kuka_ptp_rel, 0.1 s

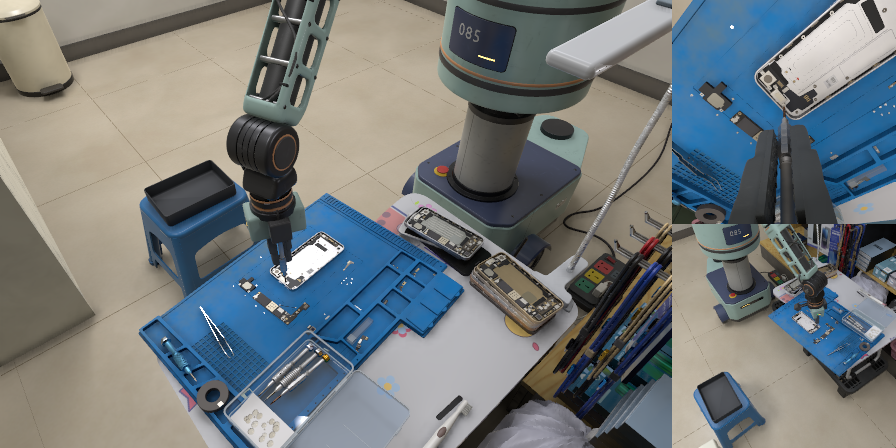R joints 6 88 22 56 -28 38 -52, 706 74 479, 4 9 -100, -94 35 0, 10. Torso joints 22. Camera 945 521 1083, -44 -55 -71, -77 63 -1

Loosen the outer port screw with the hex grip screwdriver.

PTP_REL {A1 0.37, A2 0.78, A3 1.52, A4 -1.32, A5 -1.41, A6 1.80, A7 -7.17}
GRIP(0.0)
